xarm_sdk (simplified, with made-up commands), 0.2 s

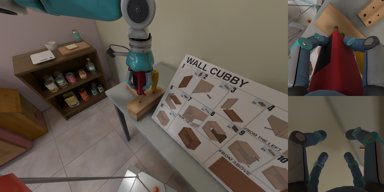R 437 -420 241, 58 0 -82, 0 100 0, 46, tips 0 -29 123, 30 0 124, 0 30 124, -30 0 123. L 401 167 184, 1 3 -100, 45 89 3, 35, tips 0 25 122, 24 0 123, 0 -24 122, -25 0 122. Base. Head 25 48. Camera 147 33 433, 60 28 -74, 42 -91 0
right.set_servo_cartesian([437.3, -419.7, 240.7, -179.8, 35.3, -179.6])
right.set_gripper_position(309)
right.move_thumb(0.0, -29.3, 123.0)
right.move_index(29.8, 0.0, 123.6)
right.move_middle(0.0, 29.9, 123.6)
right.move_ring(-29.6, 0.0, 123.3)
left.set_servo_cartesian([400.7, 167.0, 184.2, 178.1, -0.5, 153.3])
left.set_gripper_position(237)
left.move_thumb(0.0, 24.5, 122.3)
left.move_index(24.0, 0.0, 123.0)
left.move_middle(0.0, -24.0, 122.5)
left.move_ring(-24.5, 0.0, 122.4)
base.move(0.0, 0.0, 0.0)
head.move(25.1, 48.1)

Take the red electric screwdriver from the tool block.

right.set_servo_cartesian([437.2, -419.8, 240.7, -179.8, 35.3, -179.6])
right.move_thumb(0.0, -29.7, 123.1)
right.move_index(30.6, 0.0, 123.3)
right.move_middle(0.0, 30.1, 123.3)
right.move_ring(-30.0, 0.0, 123.4)
left.set_servo_cartesian([400.4, 166.9, 161.5, 178.1, -0.5, 153.3])
left.set_gripper_position(136)
left.move_thumb(0.0, -2.6, 106.5)
left.move_index(-14.9, 2.0, 96.0)
left.move_middle(-1.0, 13.0, 97.5)
left.move_ring(12.5, 2.0, 97.4)
head.move(24.9, 48.1)
